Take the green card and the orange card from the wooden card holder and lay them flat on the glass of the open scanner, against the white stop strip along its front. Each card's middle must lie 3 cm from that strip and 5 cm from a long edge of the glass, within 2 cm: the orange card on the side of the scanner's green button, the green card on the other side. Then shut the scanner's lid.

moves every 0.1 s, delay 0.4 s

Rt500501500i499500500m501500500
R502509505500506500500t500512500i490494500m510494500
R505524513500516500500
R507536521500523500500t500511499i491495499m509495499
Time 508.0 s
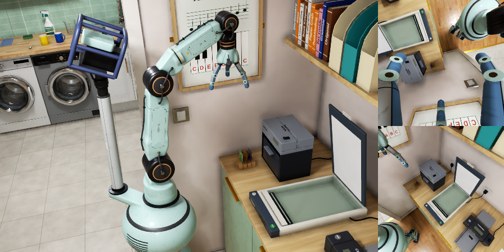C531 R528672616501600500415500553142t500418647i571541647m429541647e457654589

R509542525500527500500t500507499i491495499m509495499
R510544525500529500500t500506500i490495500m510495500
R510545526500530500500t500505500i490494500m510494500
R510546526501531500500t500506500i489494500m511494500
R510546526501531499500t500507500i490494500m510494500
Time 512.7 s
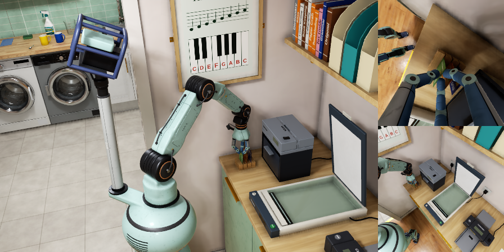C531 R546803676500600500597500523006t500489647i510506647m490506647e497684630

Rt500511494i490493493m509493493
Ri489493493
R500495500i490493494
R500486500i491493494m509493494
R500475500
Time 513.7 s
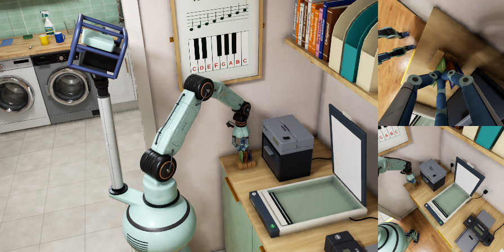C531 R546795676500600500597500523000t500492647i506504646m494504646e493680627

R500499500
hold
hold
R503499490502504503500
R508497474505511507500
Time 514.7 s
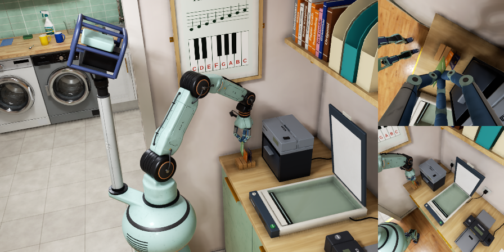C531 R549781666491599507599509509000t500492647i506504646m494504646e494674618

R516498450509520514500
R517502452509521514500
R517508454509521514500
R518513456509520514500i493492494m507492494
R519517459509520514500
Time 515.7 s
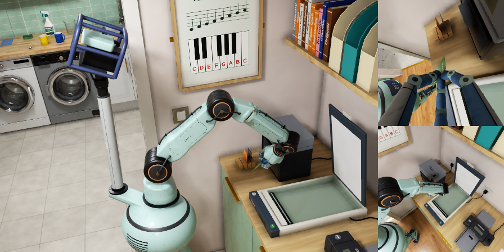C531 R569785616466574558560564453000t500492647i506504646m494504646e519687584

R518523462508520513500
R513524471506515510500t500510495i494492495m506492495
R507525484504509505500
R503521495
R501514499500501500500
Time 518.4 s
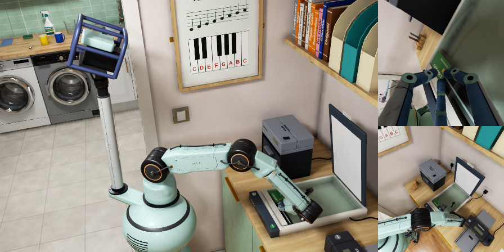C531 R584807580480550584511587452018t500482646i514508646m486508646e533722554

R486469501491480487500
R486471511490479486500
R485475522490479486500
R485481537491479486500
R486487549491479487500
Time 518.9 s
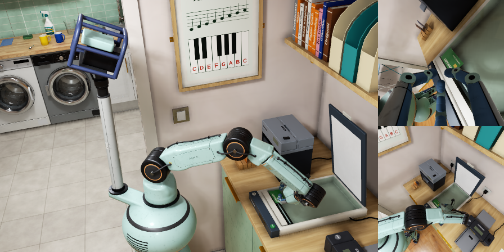C531 R580793578472561574534579449018t500483646i515508646m485508646e530710557

R486492557491481488500
R487495558492483489500
R488496558493483489500
R488496559493483489500
R487496559492484489500
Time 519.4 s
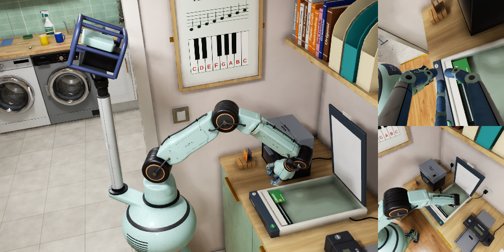C531 R571783599467582547574553460018t500483646i515508646m485508646e518686579

R487496559493484489500
R487496559493484489500
R487497559493484489500
R487496559493484488500
R488496558493484489500
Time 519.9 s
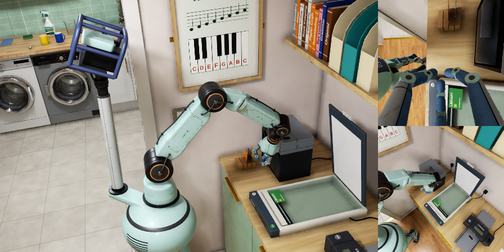C531 R563781631474593525593531481018t500483646i515508646m485508646e506677599

R488497557493484489500
R489498554494485490500
R490498544495488492500
R493498532496491494500
R496498517498495496500
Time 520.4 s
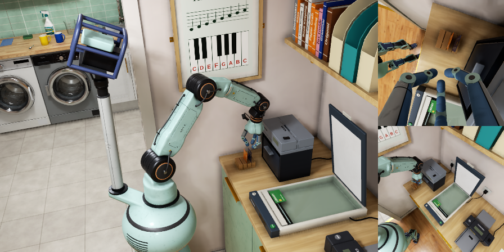C531 R555780662491599506599509509018t500483646i515508646m485508646e497676617

R499500505
R500500500
hold
R500503500
R501515499
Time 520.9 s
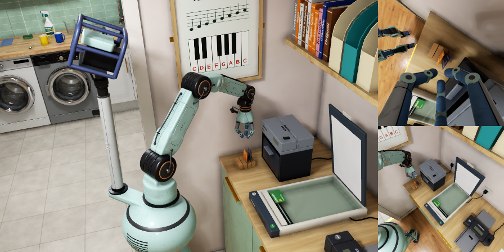C531 R552779677500600500597500523018t500483646i515508646m485508646e493678625

R501529499
R501538499
R500539500
R500533500
R500526500
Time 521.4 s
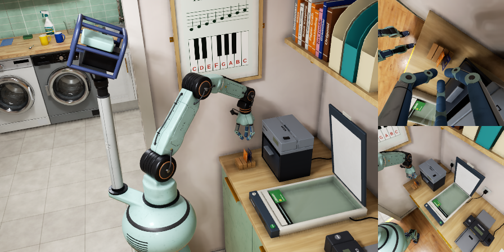C531 R552785677500600500597500522018t500483646i515508646m485508646e495680626

R500519499
R500514500
R500507500
hold
hold
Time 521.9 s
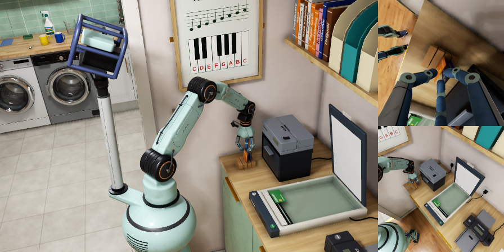C531 R552802677500600500597500522018t500483646i515508646m485508646e499687631

hold
Rt500505500i496498500m504498500
hold
Rt500505500m504498500
Rt500505500i496498500m504498500
Rt500505500i496498500m504498500
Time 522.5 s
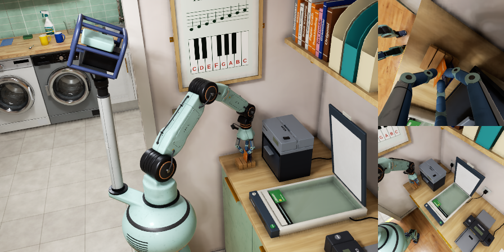C531 R552804677500600500597500522017t500484646i514508646m486508646e500688631

Rt500505500i496498500m504497500
Rt500500499i498499500m504497500
Rt500499500i501500500m505497500
Rt500503499i498498499m502498499
Rt500508497i493496496m506496495
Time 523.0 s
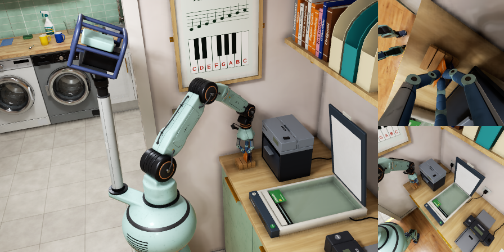C531 R552804677500600500597500522004t500491647i509506647m491506647e500688631

Rt500511495i489494494m509494493
Rt500510495i489493494m510493493
R500499500
R500492500
R500482500i491494494
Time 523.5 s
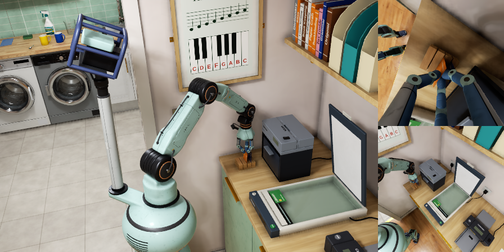C531 R552804677500600500597500522000t500492647i507505646m494505646e500688631

R500470500
R500463500
R500462500
R500467500
R500480500
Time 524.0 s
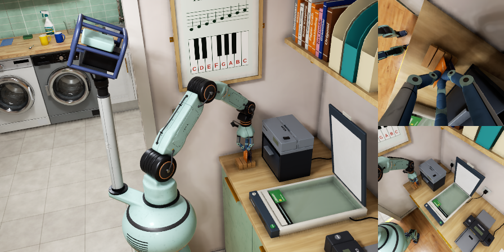C531 R552796677500600500597500522000t500492647i506505646m494505646e498684629

hold
hold
hold
R504498481503505504500
R508497461506511508500
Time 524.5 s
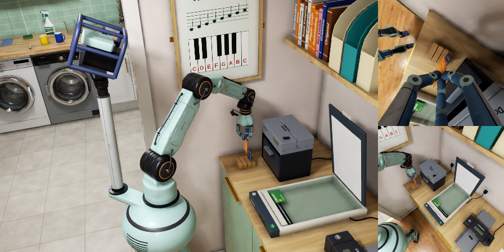C531 R552782677500600500597500522000t500492647i506505646m494505646e494679626

R511496448507516510500
R512495443508518512500m509494494
R512494442508517512500
R512496442508517511500
R512496441508518512500
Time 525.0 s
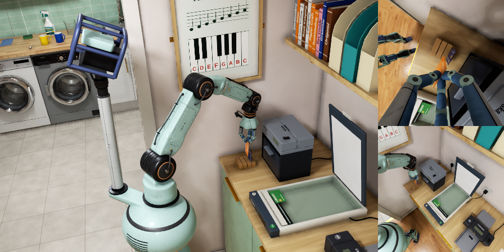C531 R555781663491599507599509508000t500492647i506505646m494505646e497676617

R513496441508518512500t500510495
R514499442508518512500
R514502443508518512500
R515507443508519513500t500509495
R517512443508520513500m509493493
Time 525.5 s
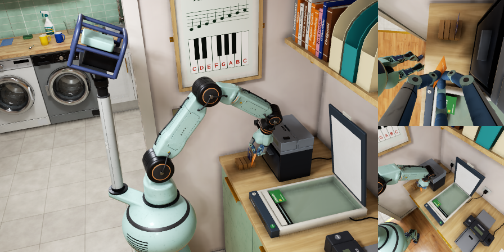C531 R563778631475592529592532478000t500492647i506505646m494505646e505676598

R518516444509520513500
R518519446509520513500
R519521446509521514500
R519521446509521514500
R518520446509520513500
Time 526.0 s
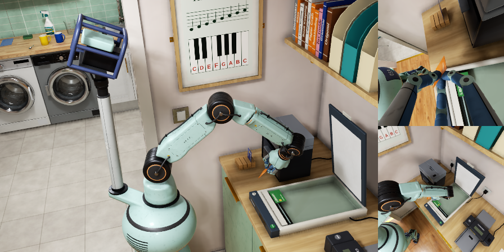C531 R572782601468578553568558455000t500493646i506505646m494505646e519687578

R517520447509520513500
R517521448509520512500
R516523452508519511500
R511524468506513508500
R505523486503506504500
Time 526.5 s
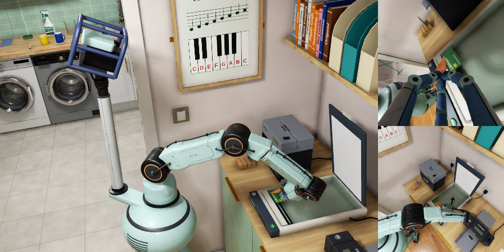C531 R583792575474561574534578447000t500493646i506505646m494505646e528706558

R502518497
R501513500
R500507500
R500502500
hold
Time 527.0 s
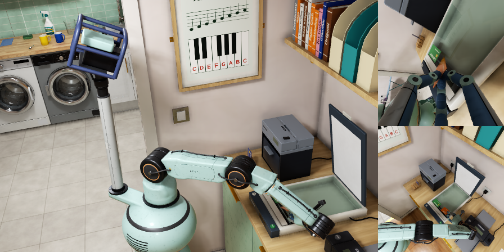C531 R589805557484550585509587451000t500493646i506505646m494505646e531734541

hold
R500502501500501500500t500504498i495497497m505496497
R501505501t500501500i499500500m501500500
R501507499t500498500i502501500m498501500
R501508495t500496500i504502500m496502500
R502504484t500489500i509504500m491504500
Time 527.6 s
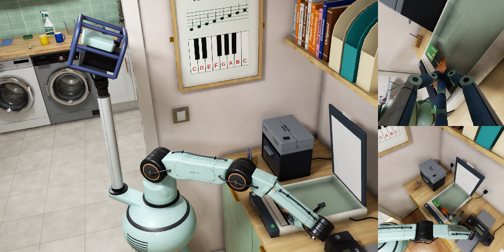C531 R589806557485550585509587451000t500493646i506505646m494505646e531735541

R503498475t500476499i519510500m479511500
R503487479t500471500i528515501m472515501
R502476489500501500500t500466500i534519500m466519500
R501468497499505500500t500472500i527515500m474515500
R501463502498510501500
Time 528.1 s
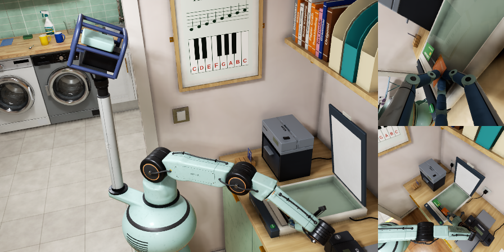C531 R590809554485550585508587451009t500487647i510507646m490507646e531740539

R505457508498514501500
R511451513497517502500i503501500
R516449519497519502500
R520449524497520502500m499500500
R522450525497521502500
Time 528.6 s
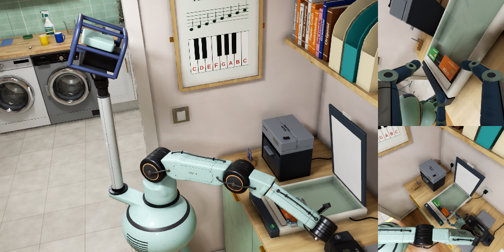C531 R592793549494551586502586449096t500443647i548528647m452528647e527723538

R523451525496521501500
R524449526496521501500
R523450526497521502500
R523451526497521502500
R522451526497520502500
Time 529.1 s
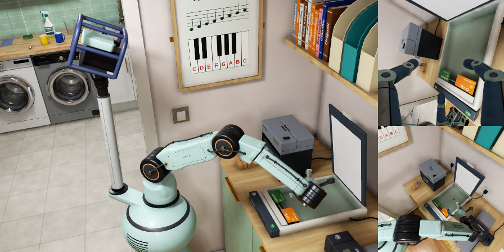C531 R603766561524557579480582447100t500442647i550529647m450529647e517692551

R523450526496521501500
R524450526496521501500
R522453525497520502500
R521456523497519502500
R517465519498516501500
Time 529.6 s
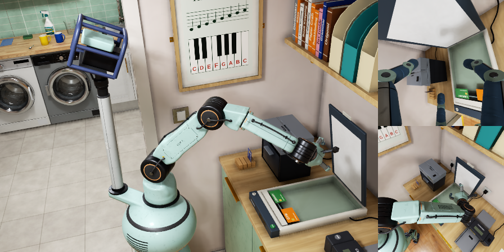C531 R616739575549563560457578454100t500442647i550529647m450529647e505674568

R513474514498512500500
R507485507499506500500
hold
hold
hold
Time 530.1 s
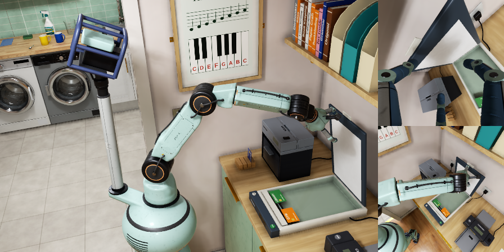C531 R627716587565567537442575467100t500442647i550529647m450529647e500670578

R514498503
R528496507
R535503508
R533510507
R520519504500500500500
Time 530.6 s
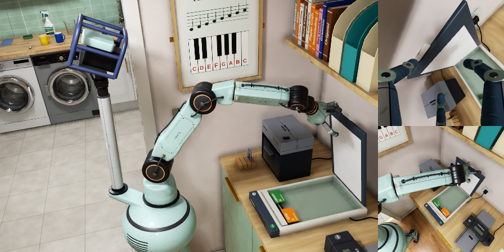C531 R628713588566567535441574469100t500442647i550529647m450529647e503671578

R503526501499500501500
R482522497498500504500
R466513494497501507500
R457510491495500509500t500502500
R454511490494500511500
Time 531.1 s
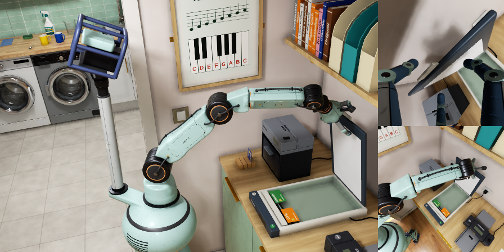C531 R643718592565568535440573468100t500442647i550529647m450529647e515682578

R452512490494500513500t500503500
R450514490494500514500t500503500
R450516490493500514500
R451519490493500513500
R452524490494500513500t500502501
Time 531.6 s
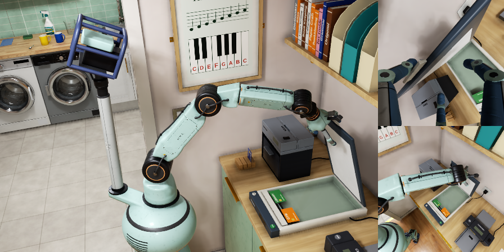C531 R622726587554579528430561463101t500441646i550529647m450529647e500670580

R454527491494499513500
R457531491494499513500
R459534492494500513500
R462538493495500512500t500501500
R466541494495500510500
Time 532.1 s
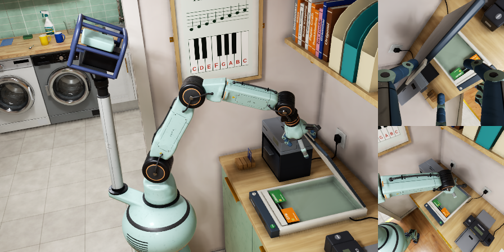C531 R595738580534592518418539457099t500442647i550529647m450529647e488662581

R469544494495500509500
R472545494496500509500t500499500
R475547495497500508500
R479547496497500506500
R484544497497500504500
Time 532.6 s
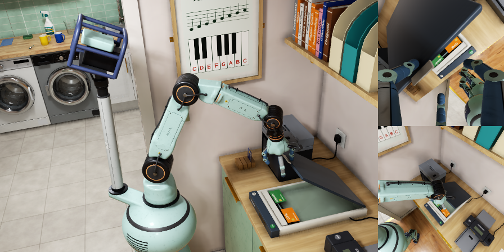C531 R573758575515599508413517454099t500443647i550529647m450529647e485661582

R487542497498500504500
R490538498499500503500
R494533499499500502500
R495528499
R497523499499500501500
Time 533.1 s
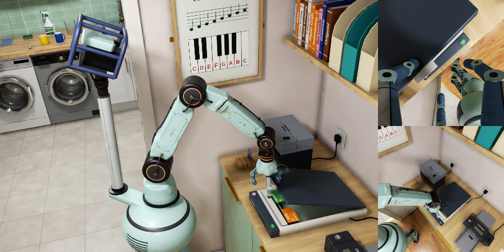C531 R561784572503600502412504453099t500442647i550529647m450529647e494666581

R498520500
R499517500
R499515500
R499513500
R499513500
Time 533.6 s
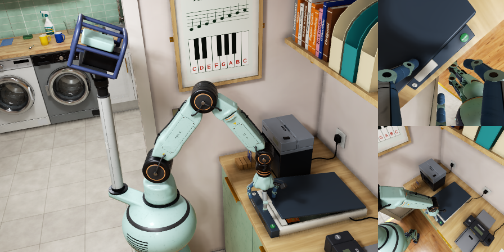C531 R558800571500600500412500453099t500442647i550529647m450529647e503671581

R500513500
R500513500t500499500
R500512500
R500509500t500499500
hold
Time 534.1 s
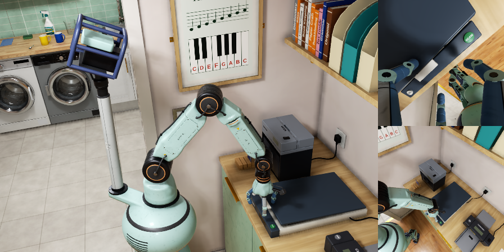C531 R558807571501600500412501453099t500442647i550529647m450529647e506674580

hold
Rt500499500
R500501500t500493500i505503500m495503500
R500488500t500478499i516509500m484509500
R500472500t500469497i520512500m480512500
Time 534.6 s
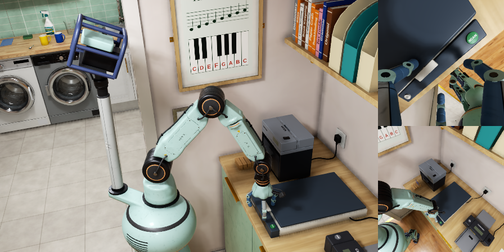C531 R558810571502600501412502453099t500442646i550529647m450529647e508675580

R498460500t500482499
R496455500t500494500i508505499
R496455499
R496459499t500502501
R497467499t500502501
R497475499
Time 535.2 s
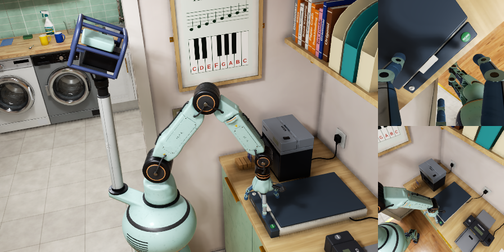C531 R557797571500600500412500453142t500415645i570541647m430541647e497668581

R499487499
R500496500
hold
hold
hold
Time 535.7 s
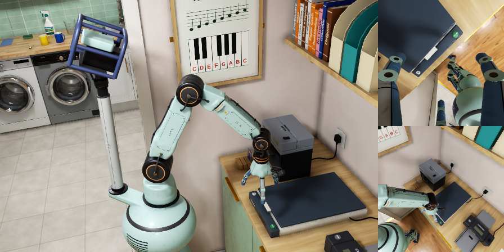C531 R555778571500600500412500453142t500418647i571541647m429541647e487662582

hold
hold
hold
hold
hold
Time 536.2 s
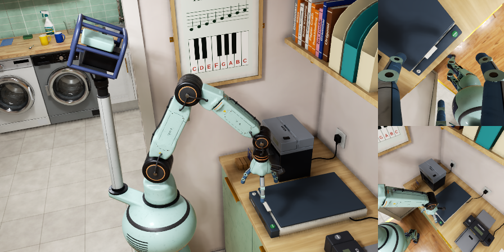C531 R555778571500600500412500453142t500418647i571541647m429541647e487662582

hold
hold
hold
hold
hold
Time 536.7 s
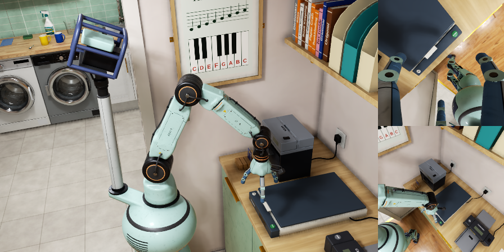C531 R555778571500600500412500453142t500418647i571541647m429541647e487662582

done
